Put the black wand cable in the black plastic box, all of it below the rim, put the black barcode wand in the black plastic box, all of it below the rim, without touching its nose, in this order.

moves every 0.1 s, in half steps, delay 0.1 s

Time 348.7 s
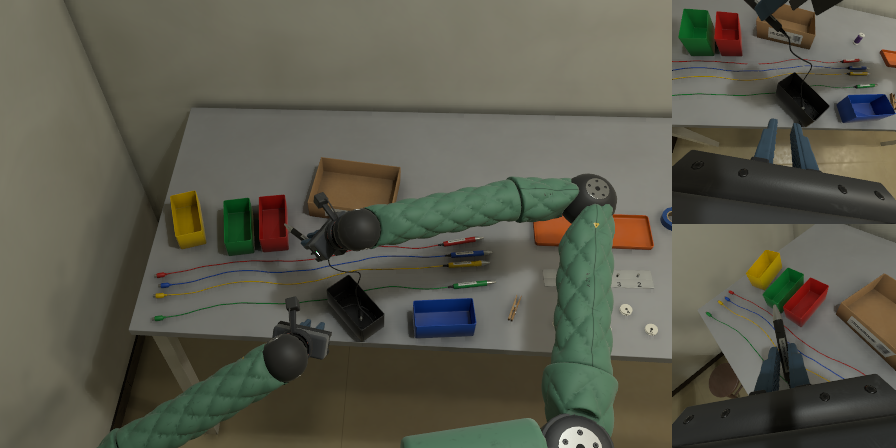C554 R460845491444573540558500581013e614817491 L465852441520570569596499473020e350844341

hold
R498504480501490502500
R496512463502480503500e507516500
R499526447503474505500e513522499
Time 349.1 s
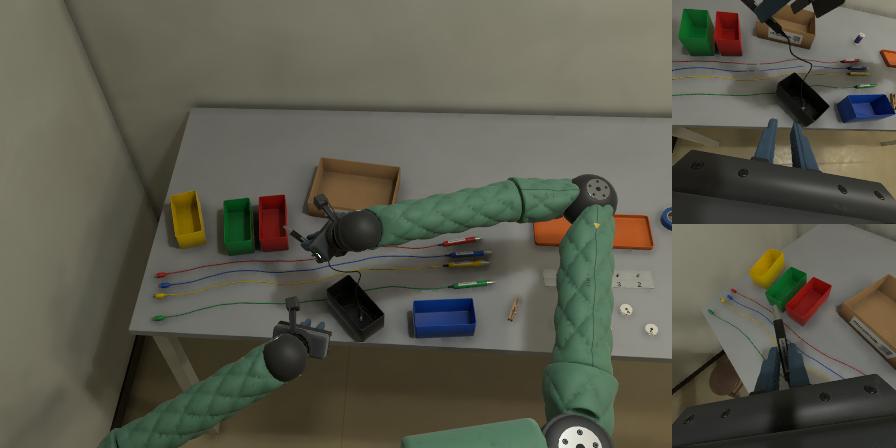C554 R459847487440572536551500586013e615818491 L465853441520570569596499473020e350844341

R507536445503474505500
R522546463503488505500 L502498499
R537550485503504505500
R551550495501518506500
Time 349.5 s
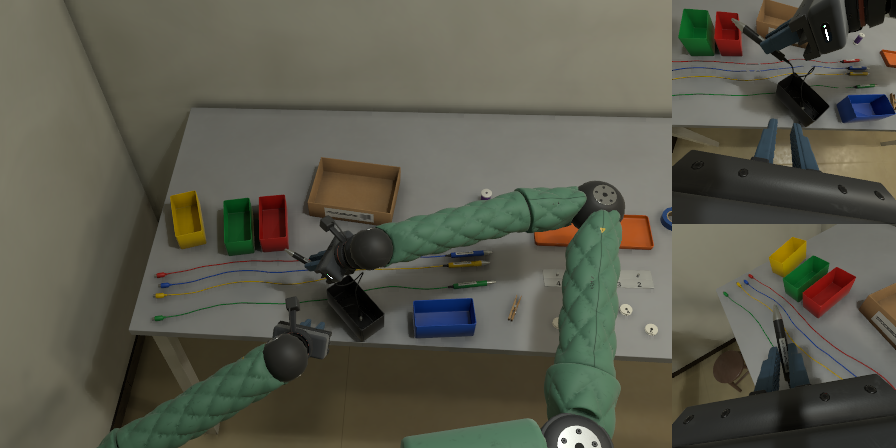C554 R463855481436569533545500589013e621824490 L465853441520570569596499473020e350844341

R555548495502522503500
R557544482501520502500e532524490
R553542468500514500500
R551538460500510500500
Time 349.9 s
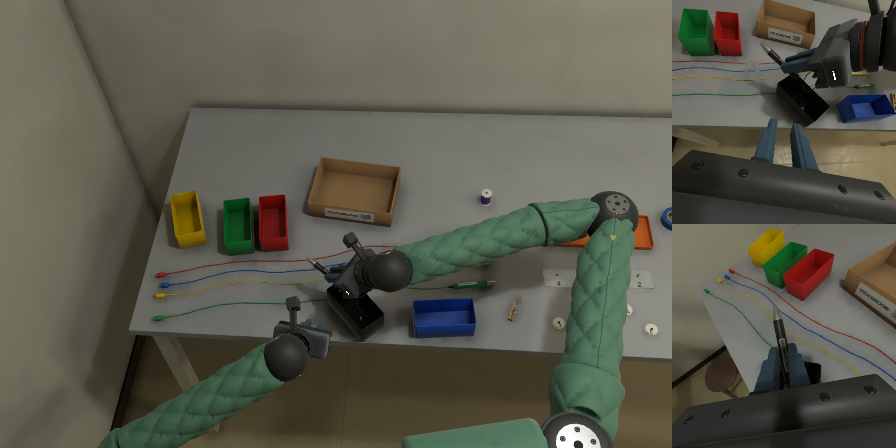C554 R474865478439567542557500582013e629829487 L465853441520570569596499473020e350844341

R548538455500508500500
R544538457500508500500
R538540459500506500500e516522492
R527538472501504497500
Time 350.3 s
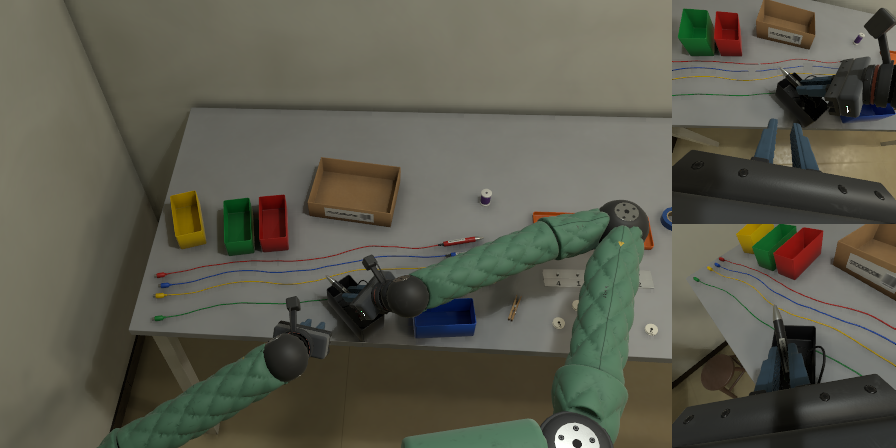C554 R484873470441567545561500579013e634834485 L465853441520570569596499473020e350844341

R518538483
R508532490498502497500
R504524495
R502512496
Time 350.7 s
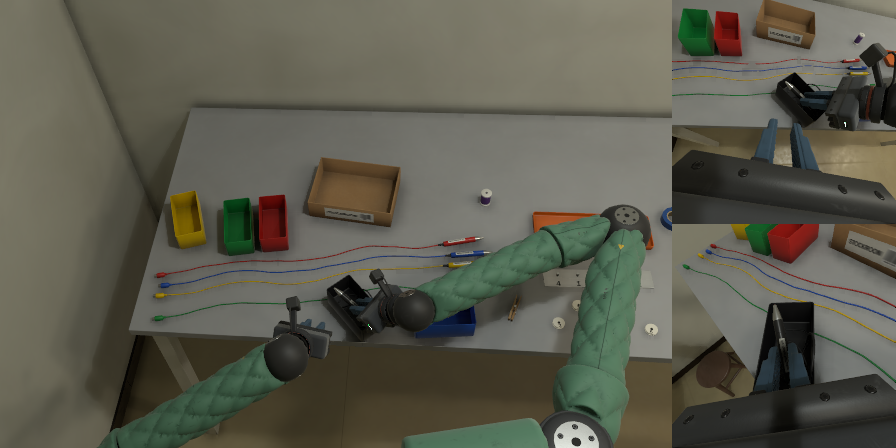C554 R486880467443569545562500578013e635838485 L465853441520570569596499473020e350844341

hold
hold
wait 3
R498498497
hold
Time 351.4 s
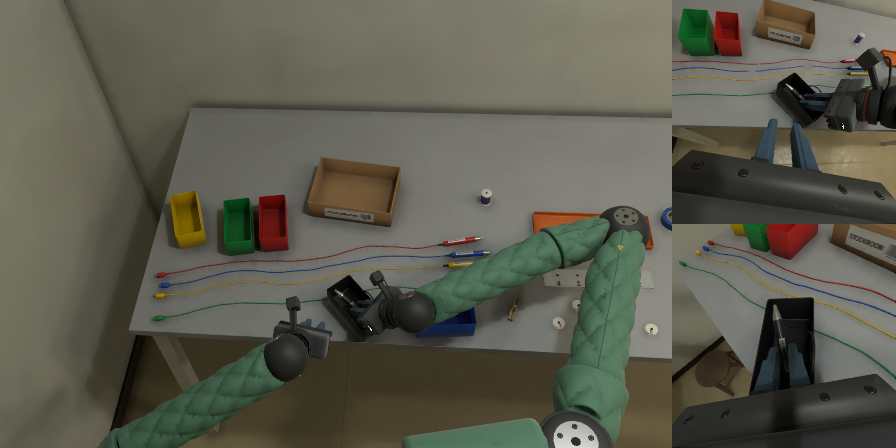C554 R486881467443569545562500578013e635838485 L465853441520570569596499473020e350844341

hold
hold
R496476498499494498500 L489498486503500501500
R492454495499484498500e508470498 L477498477504500500500
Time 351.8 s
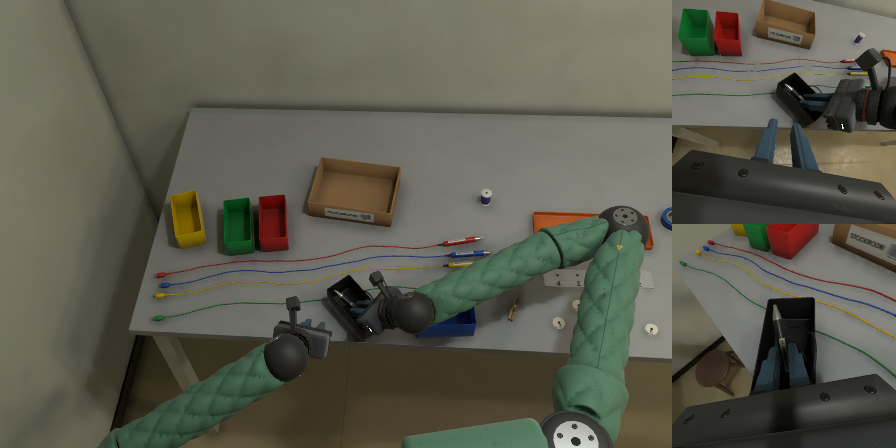C554 R486880467443569544561500579013e635837485 L464853441519570569596500473020e350844339

R487438494498470497500 L466496467504500500500
R484436489497456495500 L464496463504500500500
R484442489497448495500 L465498465504500500500
R484450489497446495500 L470500474
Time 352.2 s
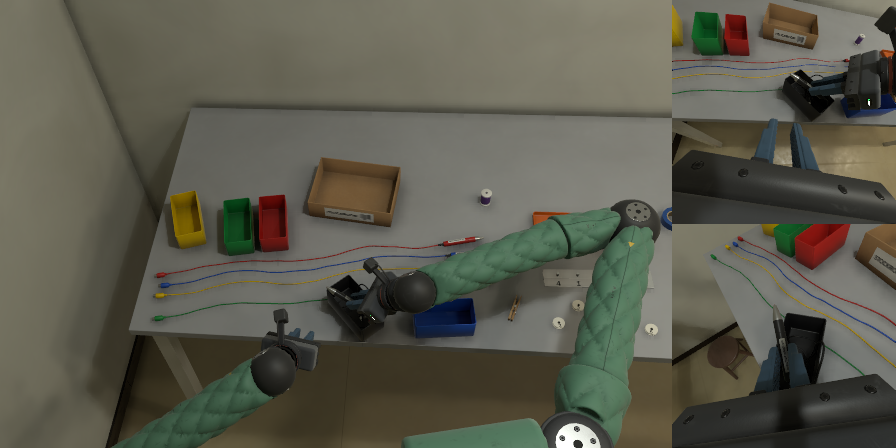C554 R483868466436572527538499593013e640829483 L457852434519567571596500473020e346845326

R486460488498446497500e510478494 L484498484502500499500
R485464486499444498500e501482497
R485470486499446503500e496494500
R482474485500446504500e487504505
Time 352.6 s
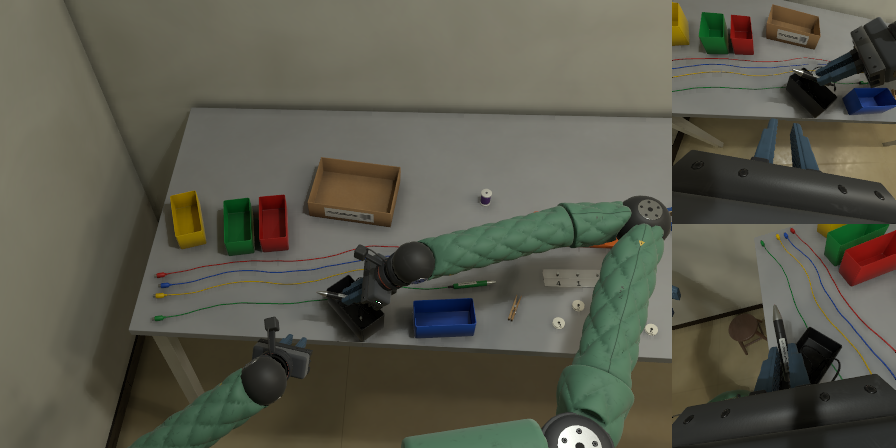C554 R480862463432573500500500600013e642825482 L455853432520567572596500473020e346845322

R476476484500446507500e481512511
R474480483498446508500
R472484484496448512500
R471492490494448513500
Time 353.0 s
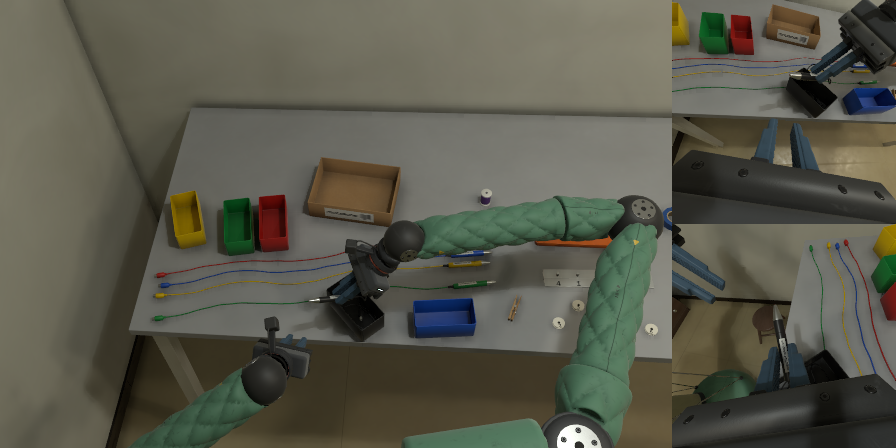C554 R475858460432569474464500593013e637829484 L455853432520567572596500473020e346845322

R471502506494448513500
R470510525495450510500
R480526552497462507500
R488536570500476500500e457530514
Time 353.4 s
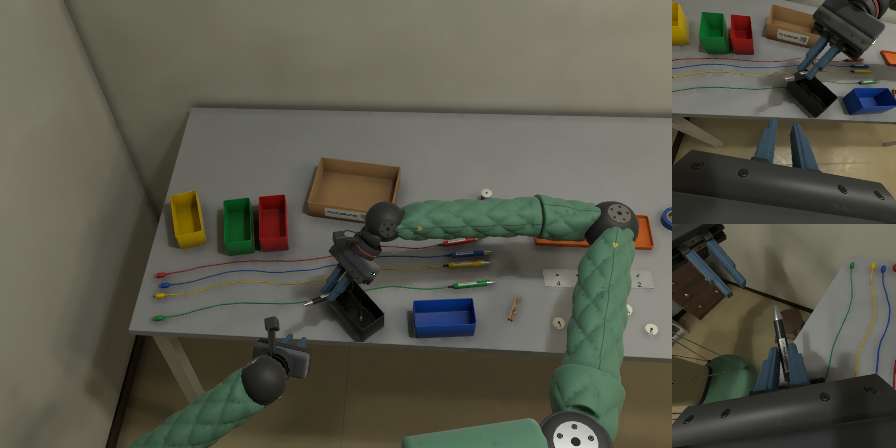C554 R469861466441563449435500576013e627839488 L455853433520567572596500473020e346845322

R499532564503492498500e476512507 L501498497
R502520543505498497500e484506505
R502508520e492506502
Re492510502
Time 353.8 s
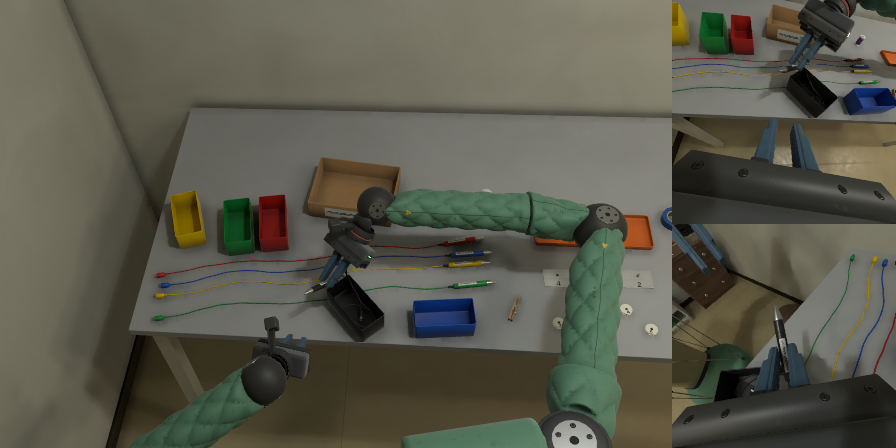C554 R469866476444564448432500573013e625840489 L455853432520567572596500473020e346845321

hold
R501500497
hold
hold
R506500487502492499500
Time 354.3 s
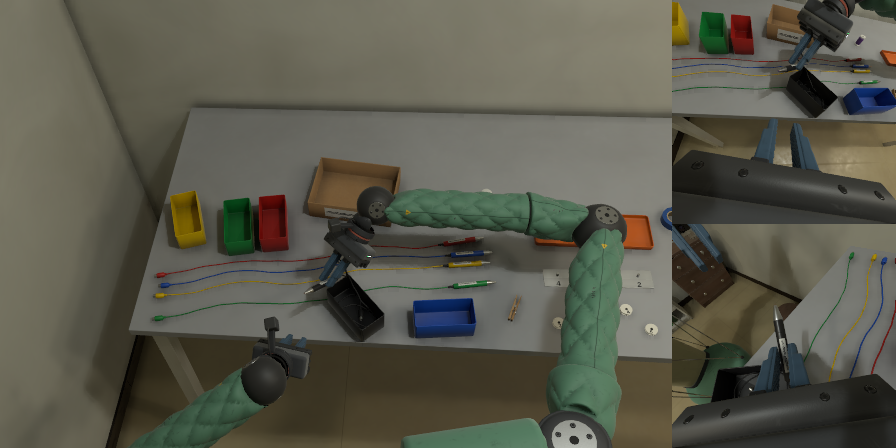C554 R469866476444564448432500573013e624841489 L455853432520567572596500473020e346845321

R512502477502484499500
R518504464502474496500
R522506459502466496500
R526508454503462498500
